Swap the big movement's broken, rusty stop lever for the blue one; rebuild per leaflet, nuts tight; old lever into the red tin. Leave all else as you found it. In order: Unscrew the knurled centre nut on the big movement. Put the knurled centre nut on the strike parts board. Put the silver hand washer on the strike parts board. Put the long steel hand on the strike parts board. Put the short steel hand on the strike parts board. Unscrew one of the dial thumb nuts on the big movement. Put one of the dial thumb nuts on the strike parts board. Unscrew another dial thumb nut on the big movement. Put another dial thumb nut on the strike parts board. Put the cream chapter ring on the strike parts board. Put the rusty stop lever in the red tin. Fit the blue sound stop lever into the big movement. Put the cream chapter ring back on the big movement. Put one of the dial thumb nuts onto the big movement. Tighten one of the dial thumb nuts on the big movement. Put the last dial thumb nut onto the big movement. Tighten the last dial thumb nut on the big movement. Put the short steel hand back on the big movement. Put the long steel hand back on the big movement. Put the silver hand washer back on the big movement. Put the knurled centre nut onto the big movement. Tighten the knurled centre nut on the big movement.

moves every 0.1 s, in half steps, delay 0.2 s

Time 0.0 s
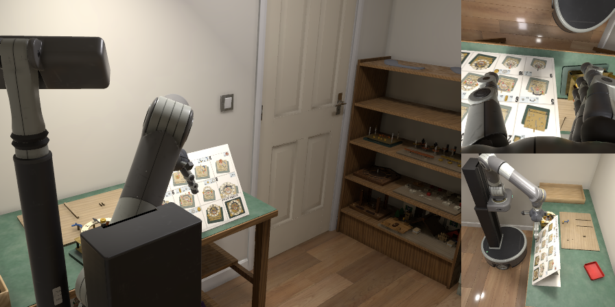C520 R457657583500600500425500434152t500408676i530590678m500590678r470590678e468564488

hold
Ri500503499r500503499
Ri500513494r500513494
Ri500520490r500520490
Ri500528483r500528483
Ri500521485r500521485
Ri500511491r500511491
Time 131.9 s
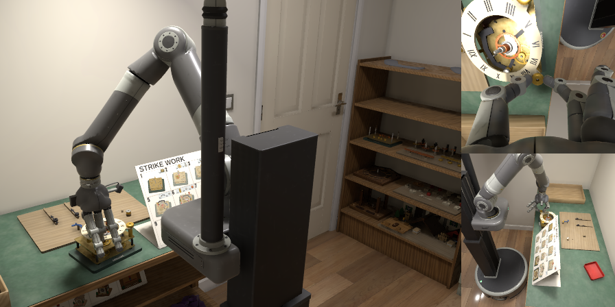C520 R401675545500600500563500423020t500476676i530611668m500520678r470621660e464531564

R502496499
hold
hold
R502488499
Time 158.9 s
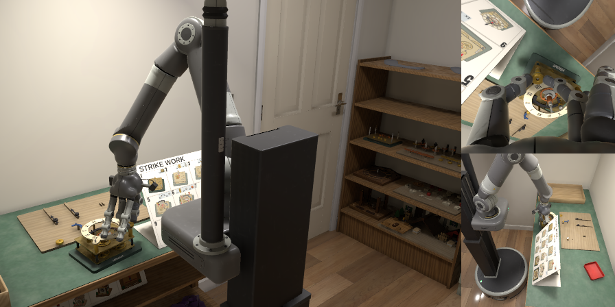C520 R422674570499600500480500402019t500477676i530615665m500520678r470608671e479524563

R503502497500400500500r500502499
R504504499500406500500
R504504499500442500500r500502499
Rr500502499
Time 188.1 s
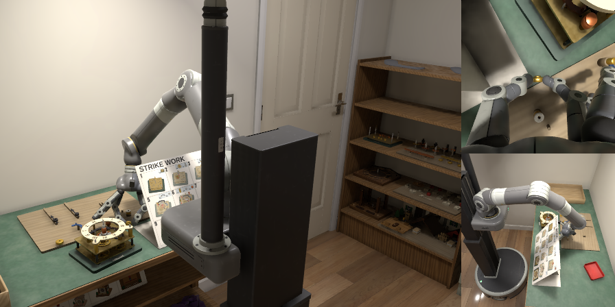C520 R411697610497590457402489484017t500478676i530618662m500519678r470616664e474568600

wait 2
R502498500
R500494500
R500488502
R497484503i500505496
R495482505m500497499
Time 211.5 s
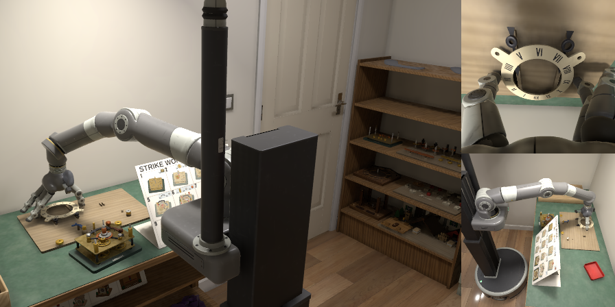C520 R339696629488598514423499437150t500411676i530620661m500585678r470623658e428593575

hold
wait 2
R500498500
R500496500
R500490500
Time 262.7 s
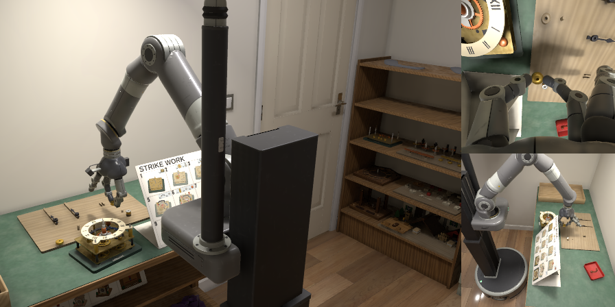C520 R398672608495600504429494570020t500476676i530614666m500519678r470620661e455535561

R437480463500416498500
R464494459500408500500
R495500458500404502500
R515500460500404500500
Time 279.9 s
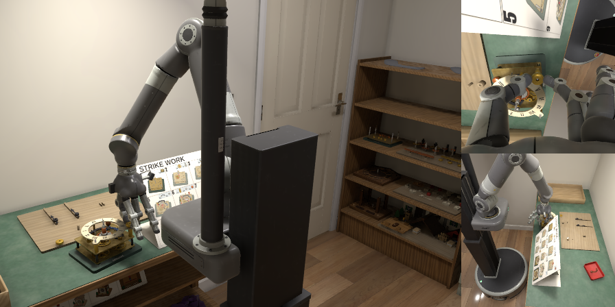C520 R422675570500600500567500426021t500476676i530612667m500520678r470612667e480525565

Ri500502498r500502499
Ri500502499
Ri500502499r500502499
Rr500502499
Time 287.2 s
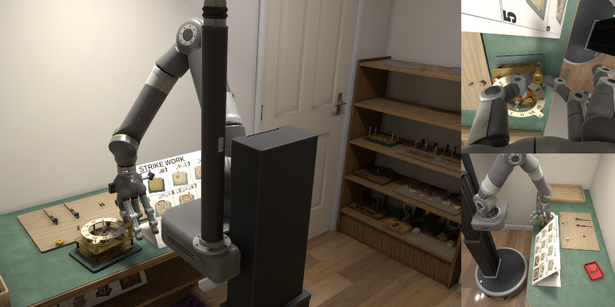C520 R422675570500600500567500426020t500476676i530607670m500519678r470607670e480525565

Ri500505497r500505497
Ri500505497r500505497
Ri500504497r500504497
hold
hold
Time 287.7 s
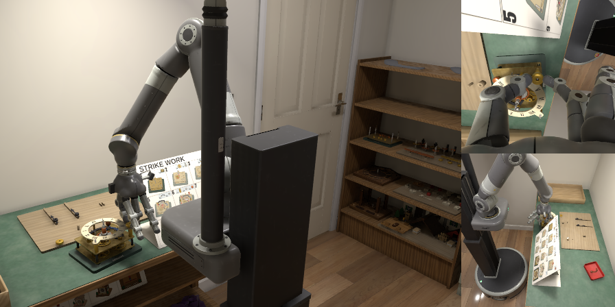C520 R422675570500600500567500426020t500476676i530617664m500519678r470617664e480525565

hold
hold
R500500500500542500500
R500502498500586500500
R499502498500600500500
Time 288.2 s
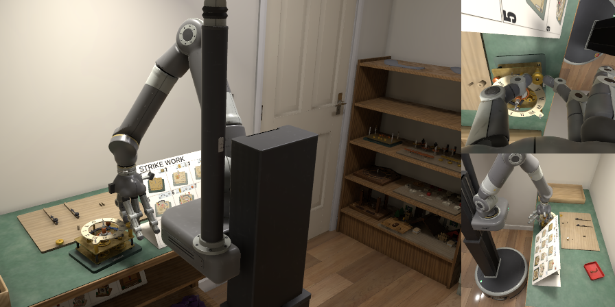C520 R422675570500600500564500423020t500476676i530615665m500519678r470615665e480525565

R500500500500602502500
R500502500500602502500
R498502500500600500500
R498502501498600500500
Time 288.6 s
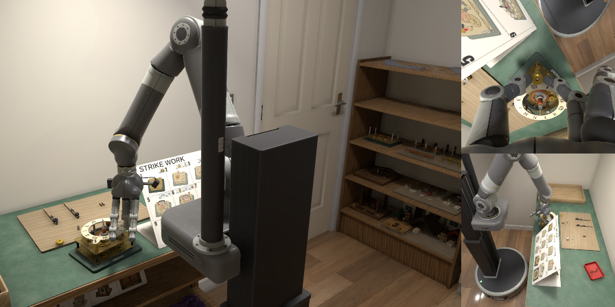C520 R422675569499600500492500400020t500476676i530615665m500519678r470615665e476523560

R500502502500600500500
R500502502500600500500
R500502502500600500500
R500500502500600500500
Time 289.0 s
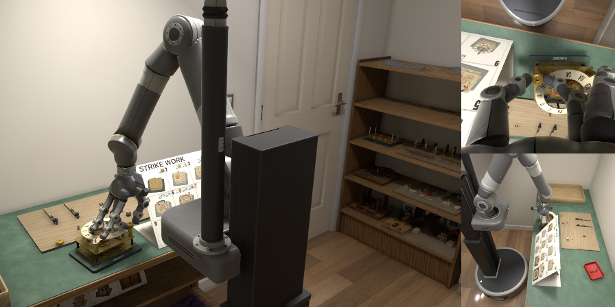C520 R422675569500600500424500435020t500476676i530615665m500520678r470615665e472522554

R500500502500600500500
R500502502500600500500
R500502502500600502500
R501502502500600502500
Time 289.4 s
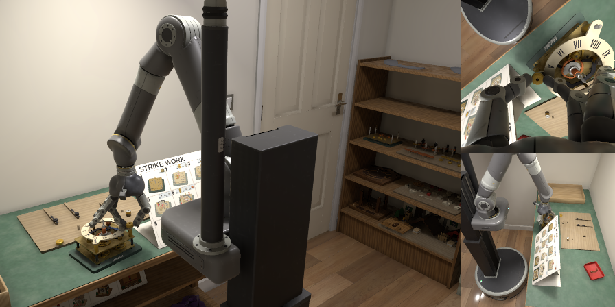C520 R422675570500600500400500507020t500476676i530615665m500520678r470615665e469521549

R501502502500600500500
R501502502500600500500
R501502502500592500500
R501500502500556500500
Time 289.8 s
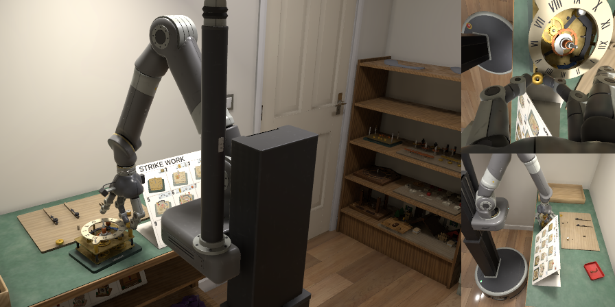C520 R422675570500600500434500575020t500476676i530615665m500519678r470615665e465521543

R502502500500518500500
hold
hold
R500500500t500505498i500501499m500492497r500501499
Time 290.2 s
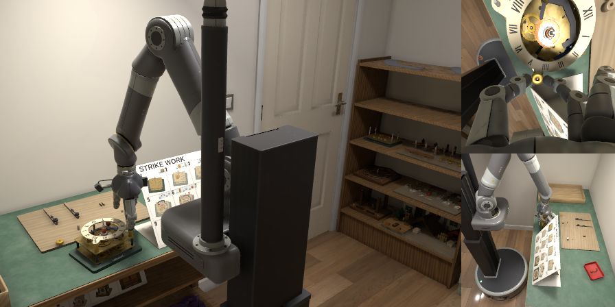C520 R422675570500600500465500594020t500476676i530615665m500519678r470615665e463521540

R500498500500496500500t500502499i500501500m500497499r500501500
R502496500500480500500t500499500i500501500m500501500r500501500
R500496500500458500500t500498500m500502500
R500496500500434500500t500496500m500503500
R500498500500414500500t500495500m500504500
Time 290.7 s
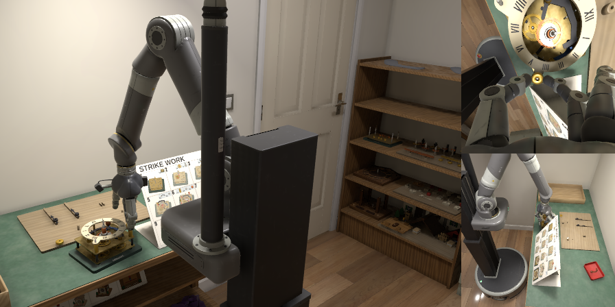C520 R422675570500600500459500591022t500475676i530614666m500520678r470615665e464521541

R500500500500406500500i500505496m500506500r500505496
R500500500500404500500t500498500i500507494r500507494
R498500500500404500500i500506495r500506495
R500500498500404500500i500505496r500505496
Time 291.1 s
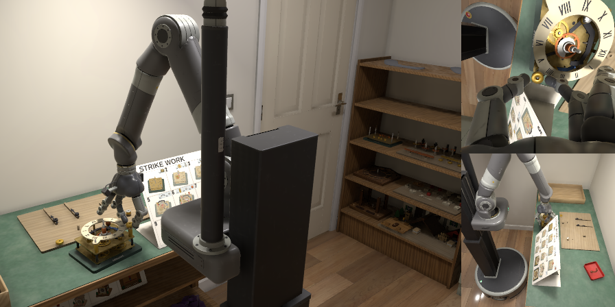C520 R422674570500600500414500551030t500471676i530615665m500525678r470616665e467521545

R500500498500406500500i500505496r500505496
R500500498500406500500i500505496r500504496
R500500500500406500500i500503497e510502517
R502500500500406500500r500503497
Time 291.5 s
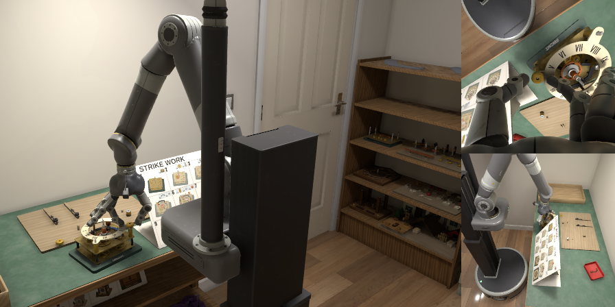C520 R422674570500600500402500479034t500470676i530622660m500527678r470622659e470521550

R502500499500404500500
R502500500500404500500
R500500500500406500500r500505496
R500500500502406500500
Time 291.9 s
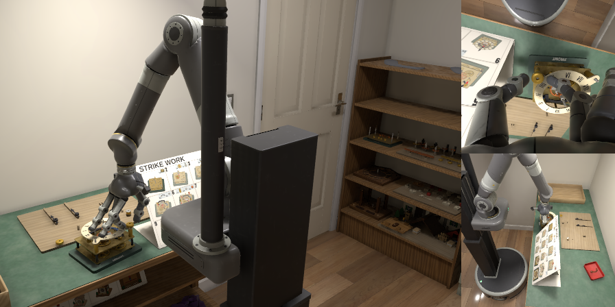C520 R422674569500600500442500418034t500470676i530624657m500528678r470621660e473522554

R502502499502406500500r500502498
R502502499500406500500
R501502502500406498500
R500504502500412498500
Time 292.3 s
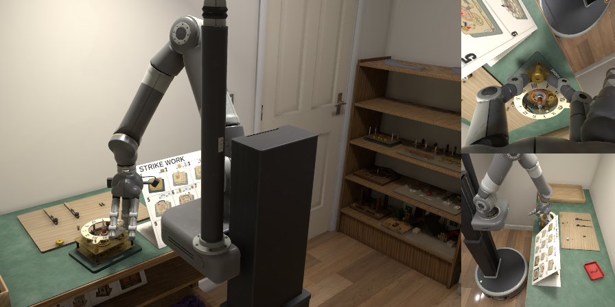C520 R422674569500600500513500401034t500470676i530625657m500528678r470625656e477523559

R500502500500446500500
R500500500500482500500
hold
hold
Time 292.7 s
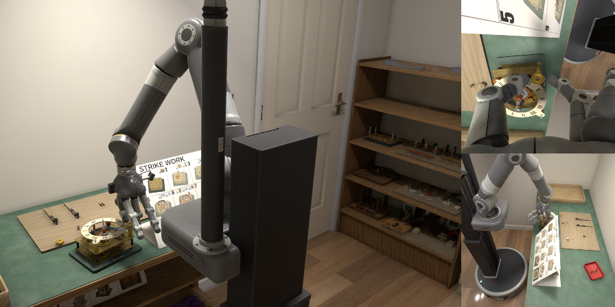C520 R422675570500600500567500426034t500470676i530625657m500528678r470625657e479525565

Rt500504500m500496500
Rt500505500m500495500
hold
Rt500505500m500495500
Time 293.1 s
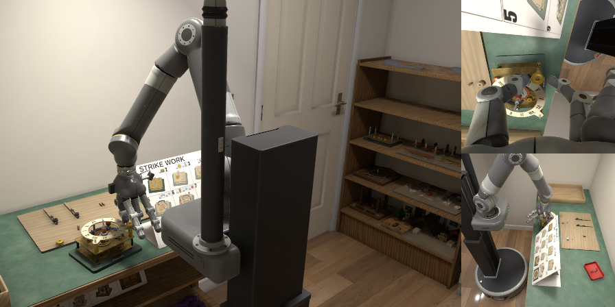C520 R422675570500600500568500426033t500471676i530625657m500527678r470625657e479525565

Rt500501500m500495500
Rt500499500m500495500
Rt500502499m500498499
Rt500506498i500496504m500494497r500496504
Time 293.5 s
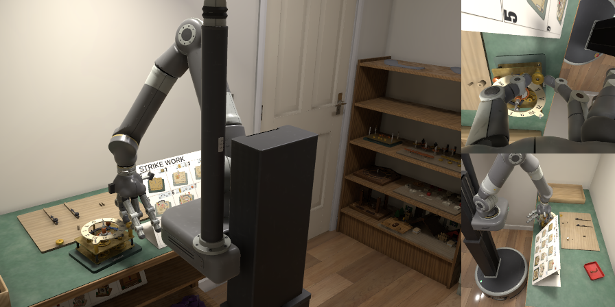C520 R422675570500600500567500426023t500474676i530625657m500521678r470625657e479525565

Rt500509497i500493506m500491496r500493506
Rt500508498i500493506r500493506
Rt500507498i500492506r500492506
Ri500492506r500492506
Ri500492506r500492506
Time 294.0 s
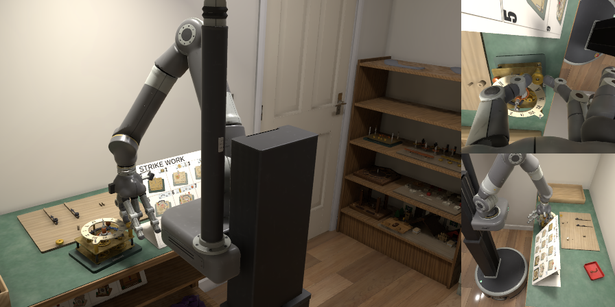C520 R422675570500600500567500426021t500476675i530618663m500520677r470618662e479525565

Ri500505496r500504497
Ri500505497r500505497
Rr500504497
Ri500504496r500502498
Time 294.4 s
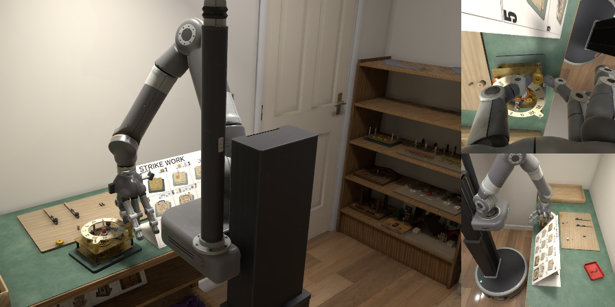C520 R422675570500600500567500426021t500476675i530612667m500520677r470612667e479525565

Ri500503498
Ri500504497r500502499
Ri500504496
hold
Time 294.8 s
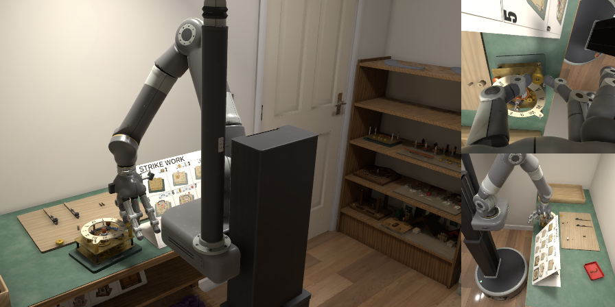C520 R422675570500600500567500426021t500476675i530619662m500520677r470614666e479525565

hold
hold
R500500498500544502500
R500502498500588502500
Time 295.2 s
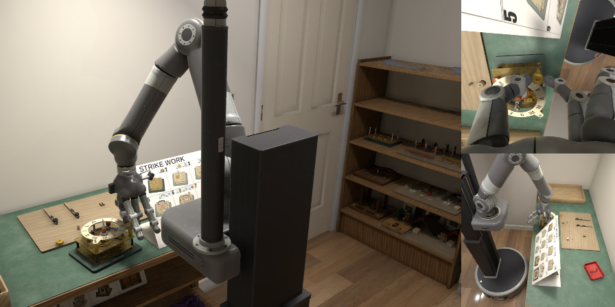C520 R422675570500600500567500426021t500476675i530618663m500520677r470616664e479525565

R500502498500600500500
R498500500498600500500
R498502500498600500500
R500502500500600500500
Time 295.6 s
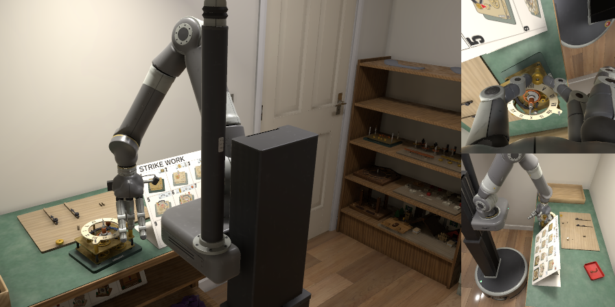C520 R422675570500600500521500402021t500476675i530618663m500520677r470616664e477524561

R498502500500600500500
R498502500500600500500
R500502502500600500500
R498502501500600500500
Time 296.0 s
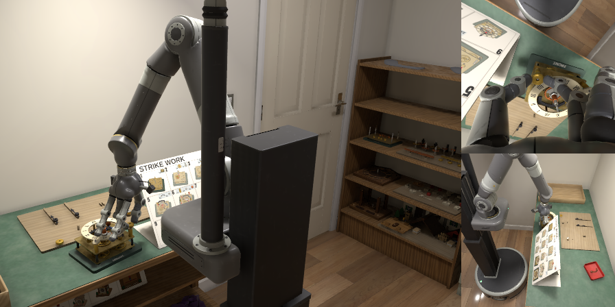C520 R422675569500600500446500416021t500476675i530618663m500520677r470616664e473522555

R498500501500600500500
R500500502500600500500
R500502502500600502500
R500502502500600502500
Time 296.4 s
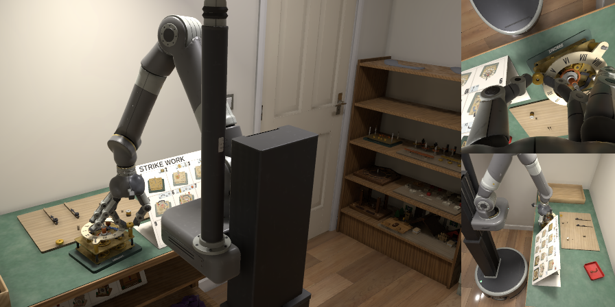C520 R422675570500600500402500478021t500476675i530618663m500520677r470616664e469521549

R500502502500600500500
R500502502500600500500
R501502502500600500500
R501502502500592500500
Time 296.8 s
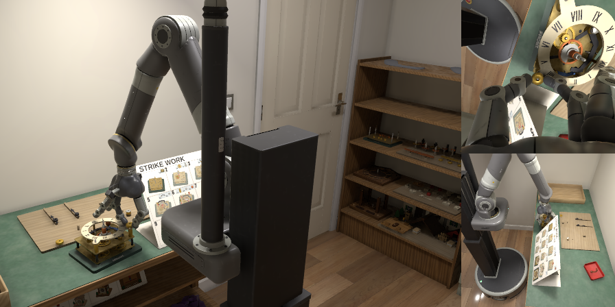C520 R422675570500600500421500561021t500476675i530618663m500520677r470616664e465521543

R500502502500558500500
hold
hold
hold
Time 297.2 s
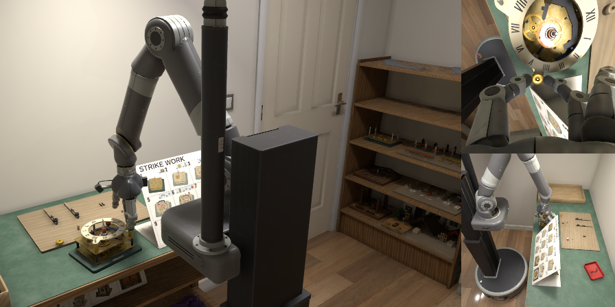C520 R422675570500600500464500593021t500476675i530618663m500520677r470616664e463521540

R501500502t500503499i500501499m500496499r500501499
R501498502500496500500t500501500i500501500m500499500r500501500
R500496502500480500500t500499500m500502500
R500494502500458500500t500497500m500503500r500499501
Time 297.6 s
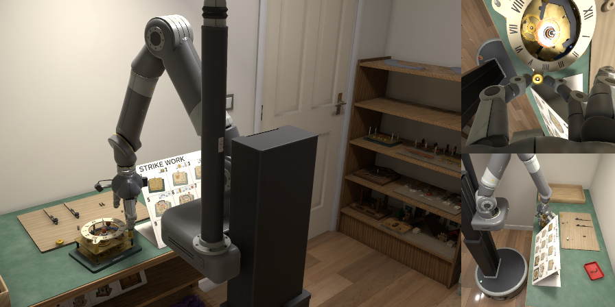C520 R422675570500600500465500594021t500476675i530616664m500521677r470616664e463521540

R500496500500432500500t500496500i500500501m500504500
R500498500500414500500i500497502
R500500500500406500500i500503498m500503500r500504497
R500500498500404500500i500505495m500503500r500506495
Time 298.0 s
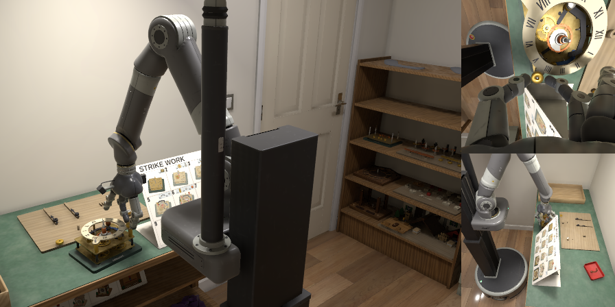C520 R422674570500600500431500572028t500473676i530618663m500524678r470616664e465521542

R500500498500404500500t500499500i500509492
R500500500500406500500i500508493r500505496
R500500500500406500500t500499500r500504496
R500500498500406500500
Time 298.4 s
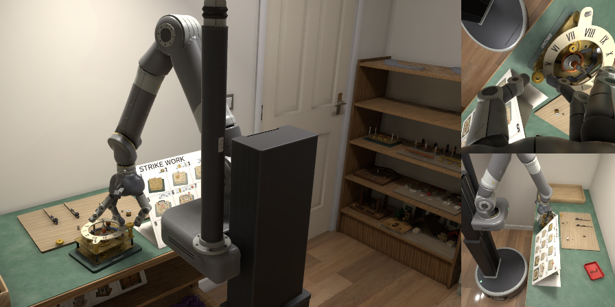C520 R422674570500600500400500507033t500471676i530617663m500527678r470621660e468521547

R500500498500404500500r500504497
R502502499500404500500i500505496r500503497
R502502500500406500500r500503497
R500500500500406500500i500503497
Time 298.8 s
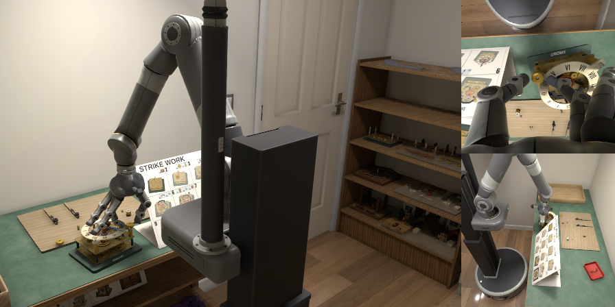C520 R422674570500600500422500437034t500470676i530621660m500527678r470623659e472521552

R500498500500406500500
R502500500500406500500
R502502500500406500500
R500500500500404500500e512506517
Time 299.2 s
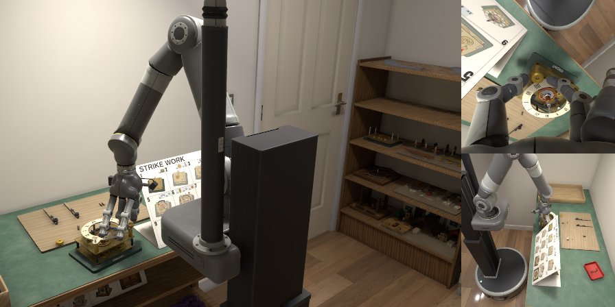C520 R422674570500600500485500401034t500470676i530625657m500527678r470624657e475522557

R500502500502404500500
R502504499502412500500
R502504500500448500500
R500500500500484500500
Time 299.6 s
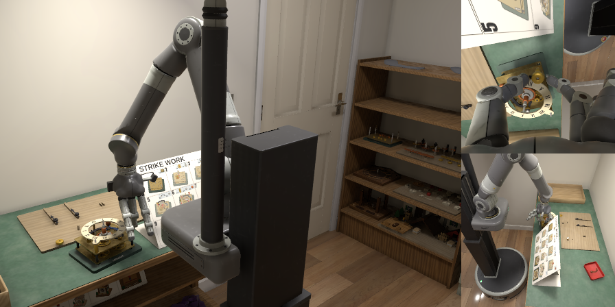C520 R422675570500600500555500417034t500470676i530625657m500527678r470624657e478524562

hold
hold
Rt500504500m500496500
Rt500505500
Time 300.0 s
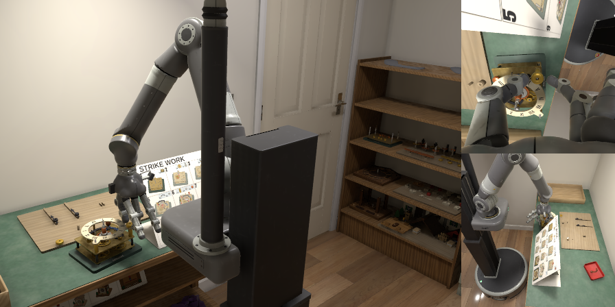C520 R422675569500600500567500426034t500470676i530625657m500527678r470624657e479525564

Rt500505500m500496500
R500500500t500505500m500496500
Rt500501500m500496500
Rt500499500m500496500
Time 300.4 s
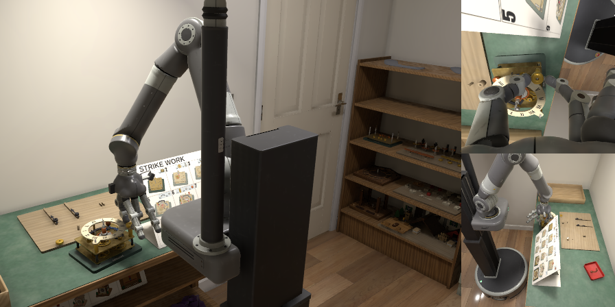C520 R422675569500600500567500426026t500475676i530625657m500523678r470624657e479525564

Rt500499500m500496500
Rt500504499i500499501m500498499r500499501
Rt500507498i500494505m500494498r500495504
Rt500509498i500493506m500492497r500493506
Ri500492506m500491497r500492506
Ri500492506r500492506
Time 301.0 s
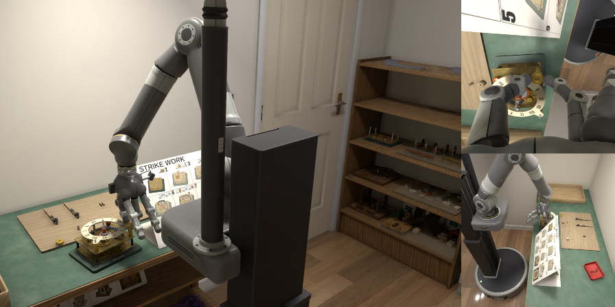C520 R422675570500600500567500426021t500476676i530623658m500520678r470623658e479525564

Rt500507498i500492506m500490497r500492506
Ri500492505r500492505
Ri500492505r500492505
Ri500505497m500491497r500505497
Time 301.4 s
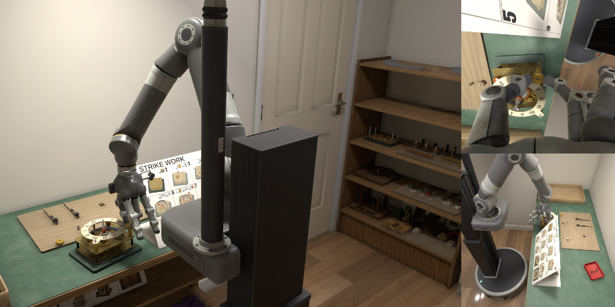C520 R422675570500600500567501426020t500477676i530613666m500520678r470613666e479525564

Ri500505497r500505497
Ri500505497r500505497
Ri500505496r500505497
hold
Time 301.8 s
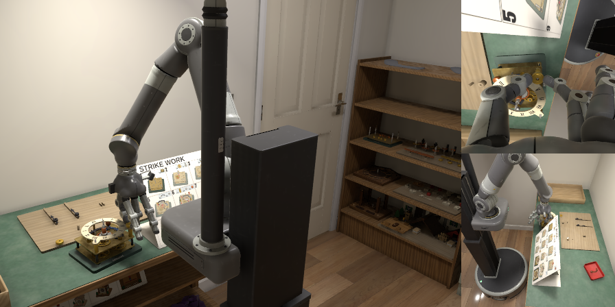C520 R422675570500600500567501426020t500477676i530613666m500520678r470613666e479525564

Ri500505496r500505496
Ri500505496
hold
hold
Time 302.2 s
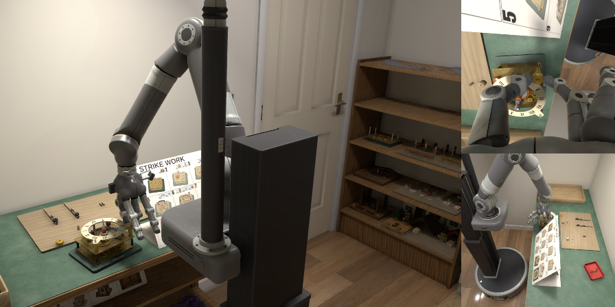C520 R422675570500600500567501426020t500477676i530618663m500520678r470618663e479525564

hold
R500502500498542500500
R500502498498584500500
R500502498500596500500
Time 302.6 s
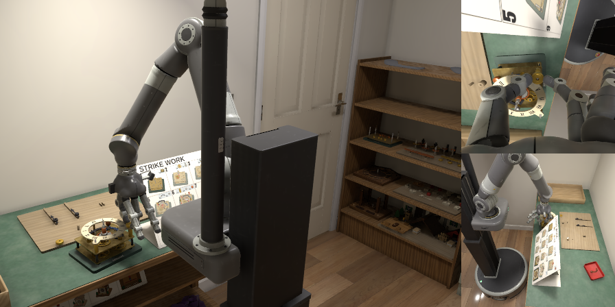C520 R422675570500600500564500423020t500477676i530621660m500520678r470620661e479525564

R500502498500598500500
R500502500500598500500
R500502500500598500500
R498502500498596500500
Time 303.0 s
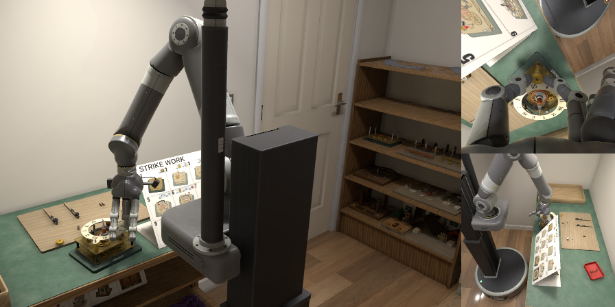C520 R422675569500600500494500400020t500477676i530621660m500520678r470620661e476523559

R500502500498598500500
R500502500500598500500
R498502500500596500500
R500502502500596500500
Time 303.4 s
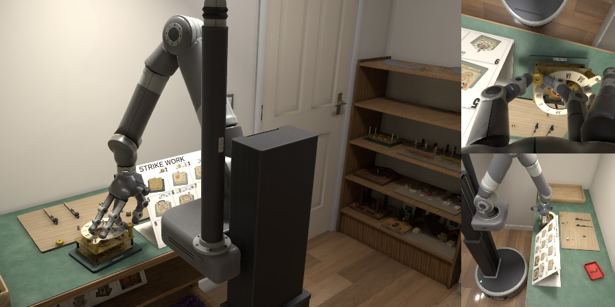C520 R422675570500600500427500431020t500477676i530621660m500520678r470620661e472522553

R500502502500598500500
R500502502500598500500
R500502502500598500500
R500502502500598500500
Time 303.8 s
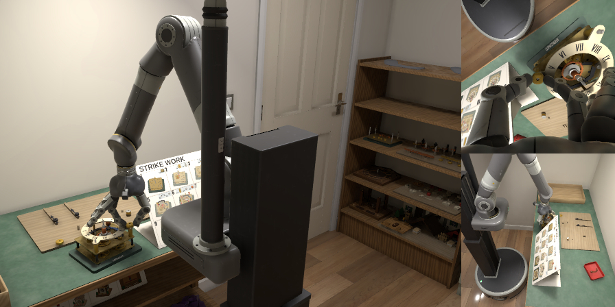C520 R422675570500600500400500500020t500477676i530621660m500520678r470620661e468521548

R500502502500590500500
R500502502500554502500
R500502502500518502500
hold
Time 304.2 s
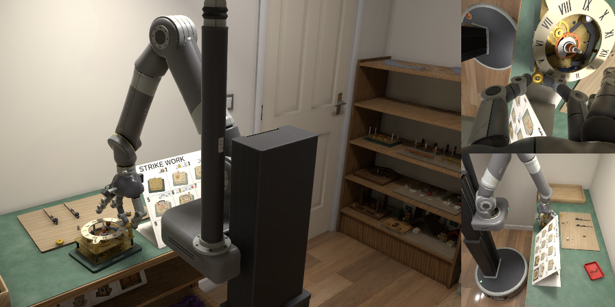C520 R422675570500600500424500565020t500477676i530621660m500520678r470620661e465521543

hold
R498500500t500503499i500502498m500495499r500502498
R498498501500496500500t500501500i500501500m500499500r500499500
R500496502500480500500t500498500m500501500r500500501
R500496500502460500500t500497500i500499501m500503500
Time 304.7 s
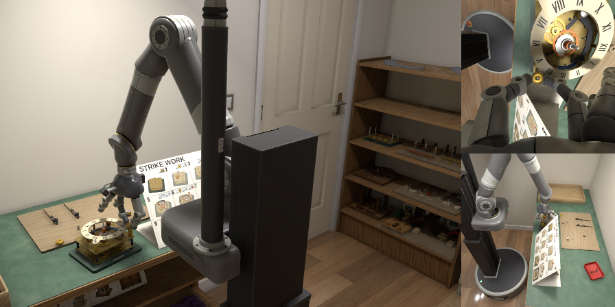C520 R422675570500600500425500566020t500477676i530622659m500520678r470620661e465521543

R498498500502434500500t500496500m500504500
R500498500500414500500t500495500i500501500m500506500r500501499
R500500500500404498500i500502499r500503498
R500500500500404500500i500502498r500504497
